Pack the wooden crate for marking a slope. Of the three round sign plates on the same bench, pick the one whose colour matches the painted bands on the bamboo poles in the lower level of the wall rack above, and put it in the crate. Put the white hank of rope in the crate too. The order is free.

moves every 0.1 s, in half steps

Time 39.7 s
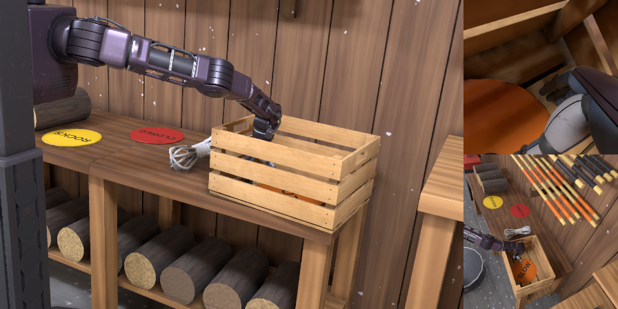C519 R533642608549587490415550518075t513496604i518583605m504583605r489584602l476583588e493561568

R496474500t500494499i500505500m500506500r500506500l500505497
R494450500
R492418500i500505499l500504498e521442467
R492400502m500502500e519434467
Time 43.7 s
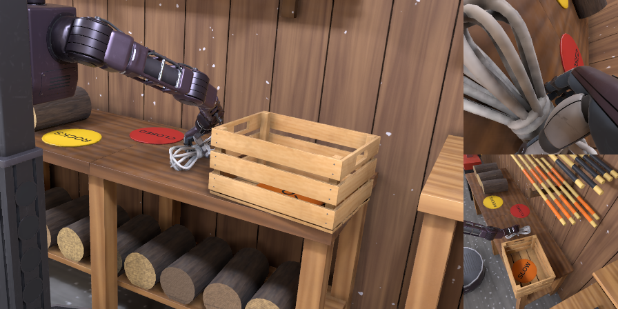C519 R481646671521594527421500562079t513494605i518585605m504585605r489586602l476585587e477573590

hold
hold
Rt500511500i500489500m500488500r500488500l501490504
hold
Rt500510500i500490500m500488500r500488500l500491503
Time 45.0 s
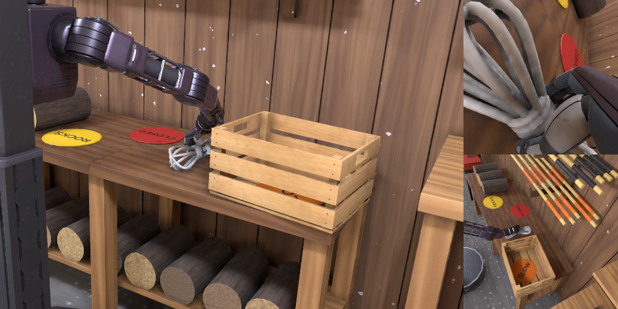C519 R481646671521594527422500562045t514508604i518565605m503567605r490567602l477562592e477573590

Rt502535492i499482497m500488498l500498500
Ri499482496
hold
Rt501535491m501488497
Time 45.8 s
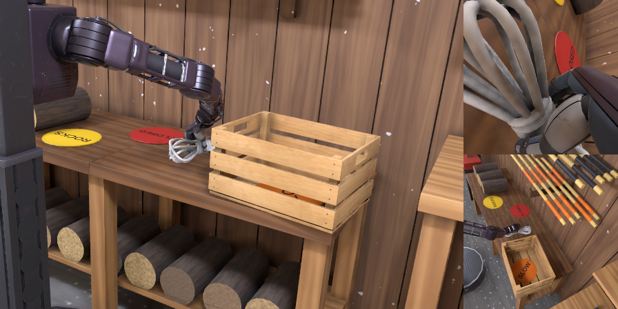C519 R481639671524594524425502566045t514507605i517564605m504566605r490566602l477560592e481568589

R507382488492524496500t499531494i500485497m500490498
R507370488492528494500t499534492i500484496m500489497r500495499
R509372486492528494500t500535491i499483496m500488497
R511376485492528494500e513394481
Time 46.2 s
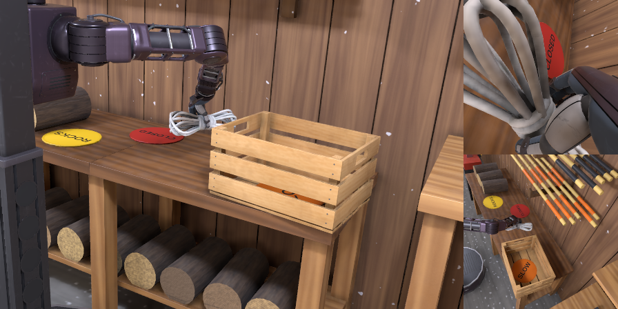C519 R484616668530594514438508578045t514508605i518564605m503566605r489566602l477560592e487543587

R517376481492530496500t500535491e513416471
R529380473492532496500e514430459
R540388462492534496500e514438453
R556406448492534494500e520462443
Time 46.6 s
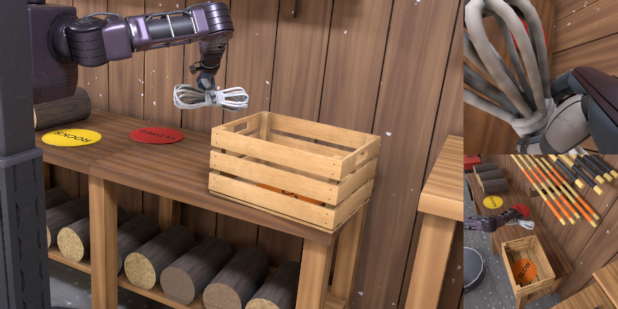C519 R489597663534594504453513587044t514508605i517564605m503566605r489567602l477560592e490528580

R567428435490532496500e519472437
R579452425490530498500
R585470420490530498500
R587486418490528498500
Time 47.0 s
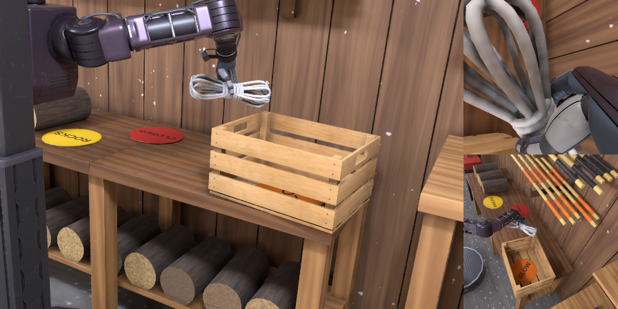C519 R507586647535593490475520595044t514508605i517564605m503566605r489567602l477560592e494525567

R586494416490526498500
R586498416492524498500t499535491
R588498416492524496500
R587498418492524496500
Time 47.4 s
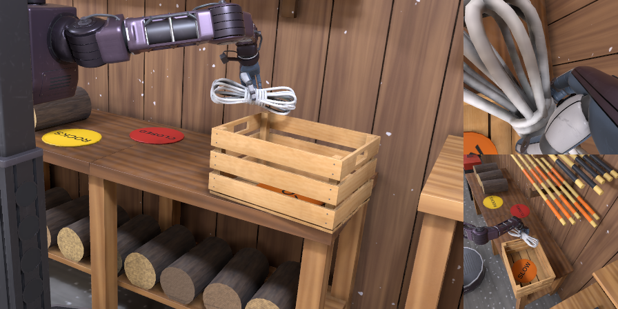C519 R524586630533592479491526596044t513508605i517564605m503566605r489567602l477560592e497527556

R588498416492526496500
R588500416494526496500
R587500418494524496500
R573498429494520496500
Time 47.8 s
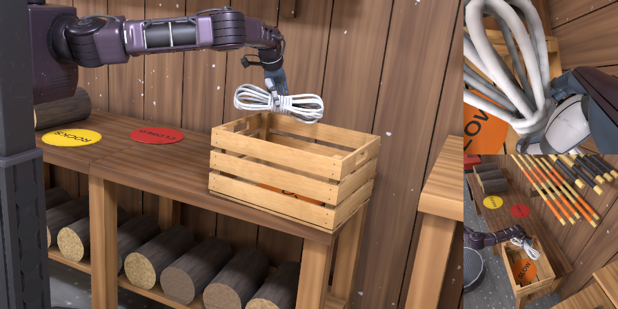C519 R542587614531590470507529595044t513508605i517564605m503566605r489567602l477560592e498530548

R558496443496516496500
R531496467498510498500t498535491
R509496488
hold
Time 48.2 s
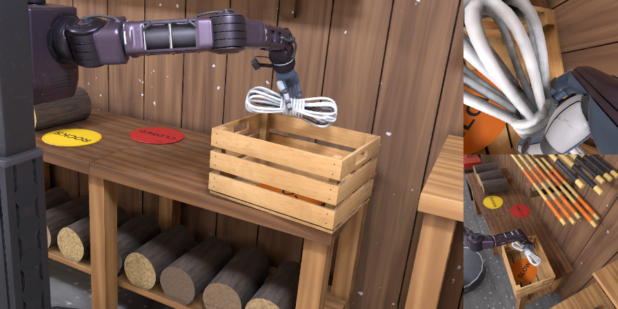C519 R548587608529590467513531594044t512508604i517564605m503566605r489567602l477560592e498531546

hold
R496496500500500498500
R496500500
R496520500
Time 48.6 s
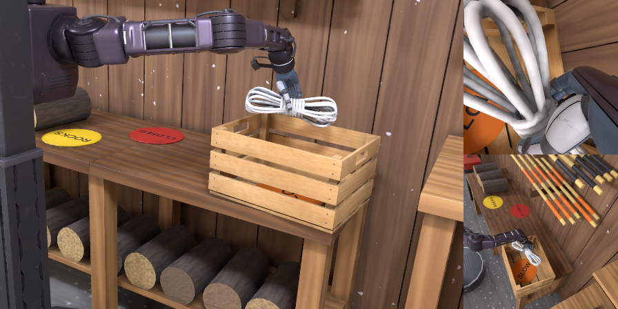C519 R548587609530589467513531594044t512508604i517564605m503566605r489567602l477560592e498531546

R496546500
R498576500
R498594498
R496602498
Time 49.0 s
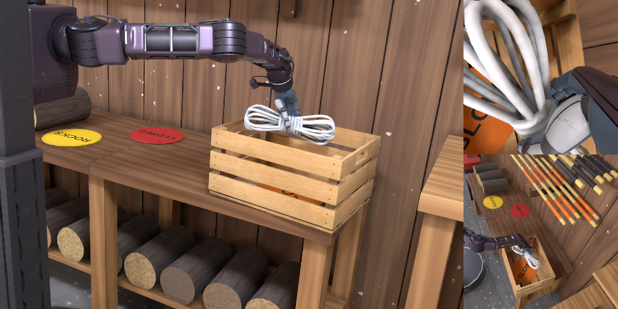C519 R548603609530589467513531594044t512508604i517564605m503566605r489567602l477560592e498536548

R496604498
R496604500
R496604500t501534491m501487496
R496600500
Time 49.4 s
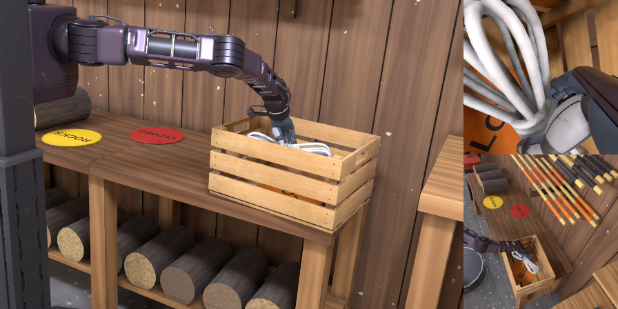C519 R548624609530589466513531594044t512508604i517564605m504566605r489567602l477560592e498545553

R496592498
R496576498e491544534
R496560500
R498542500
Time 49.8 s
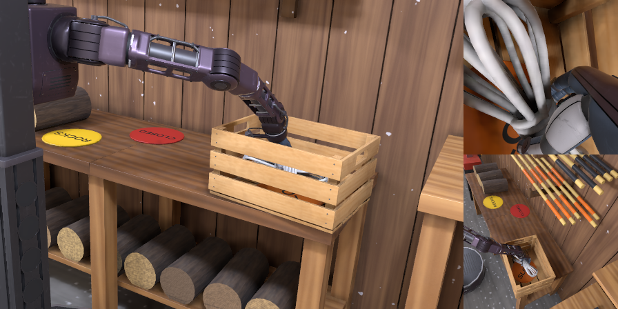C519 R548639609530589467513531594044t512508604i517564605m504566605r489567602l477560592e497554559

R496530498
R498514498m500487497l500498500
hold
hold
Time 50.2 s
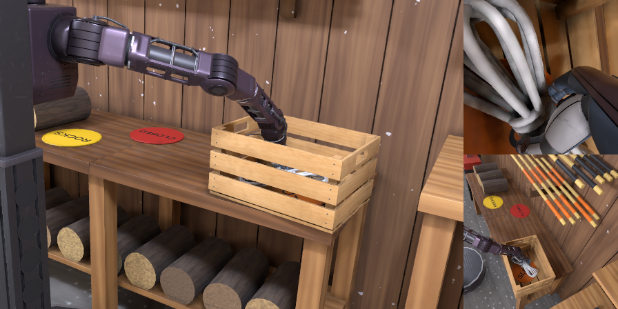C519 R548642609530589467513531594044t513508604i517564605m504566605r489567602l476560592e495558561

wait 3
Rl501499500
R496496500
hold
hold
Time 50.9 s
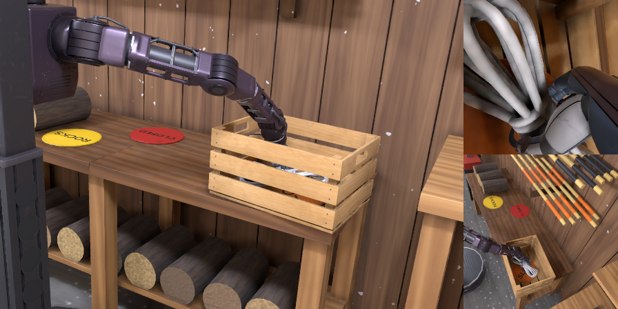C519 R548642609530589467513531594044t513508604i517564605m504566605r489567602l477560592e495558561

Rt499518498i500492499m500494499r500497500
R496494500t500499500i500499500m500499500r500499500l500499500
Rt500498500i500502500m500502500r500502500l500502500
R496492498t500497500i500504500m500504500r500505500l500505500
R496490498t499493500i500511500m500511500r500511500l500513500
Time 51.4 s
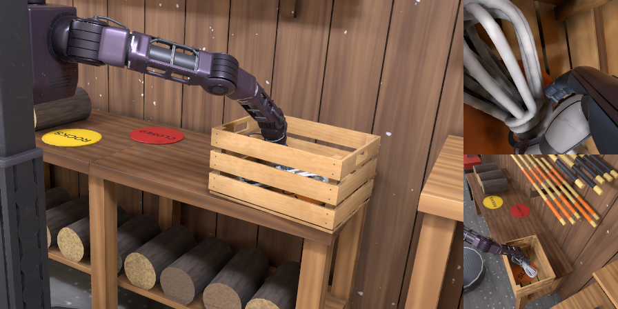C519 R548641609530589467513531594051t514504604i517567605m503569605r489570602l476563592e496557561

R496486498t499485499i500524499m500521500r500521500l499521496
R496472500i500518500m500517500r500516500l500519496
R498448500i500509499l501512496
R498414500t500498500i501501500
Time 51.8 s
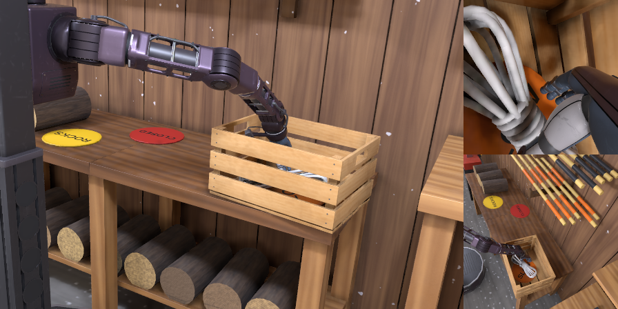C519 R548635609530589467513531594081t513490603i517586605m503587606r489587602l476584588e497554559

R496388498t500501500l500503498
R496374498e510430458
R498372498
R498374498
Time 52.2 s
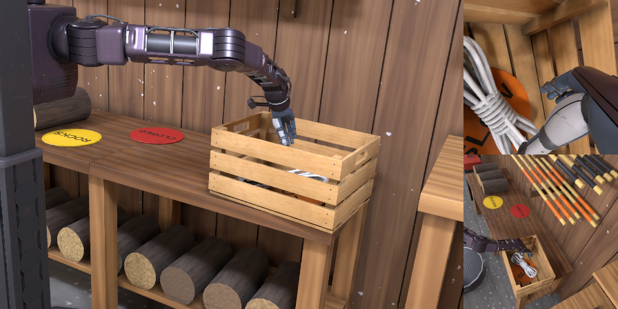C519 R548611609530589467513530594081t513491603i518587605m503587606r489587602l477584588e499541551

R496374494
R487378481
R478384465
R472406457
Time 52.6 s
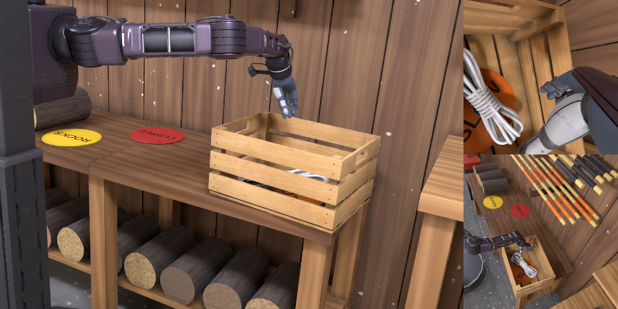C519 R545588604530589467513530594081t513491604i518587605m503587606r489587602l477584588e498534541

R474430459
R483460475
hold
hold
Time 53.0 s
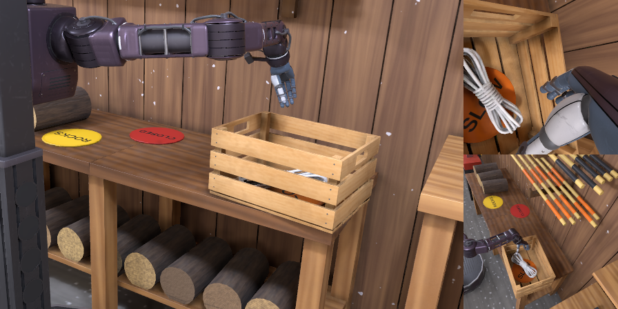C519 R543581600530589467513530594081t513491604i518587605m503587606r489587602l477584588e497533534

hold
R498500500
hold
R498500500
R498502500
hold
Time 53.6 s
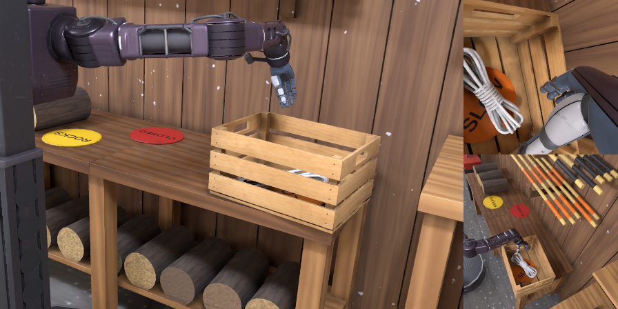C519 R543582600530589467513531594081t513491604i518587605m503587606r489587602l477585587e497533534

hold
hold
hold
R498498500
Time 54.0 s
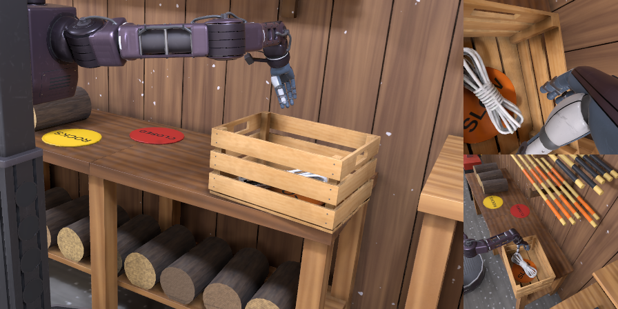C519 R543582600530589467513531594081t513491604i518587605m503587606r489587602l477585587e497533534

hold
hold
hold
hold
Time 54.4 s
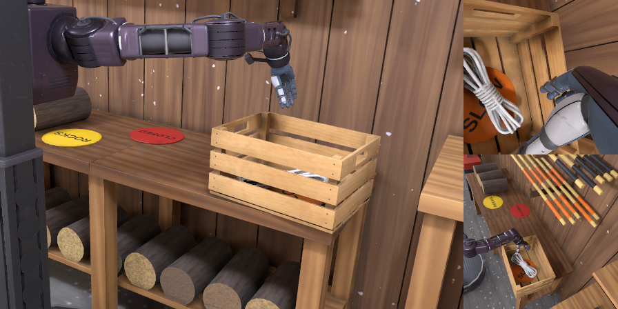C519 R543582600530589467513531594081t513491604i518587605m503587606r489587602l476585587e497533534

done
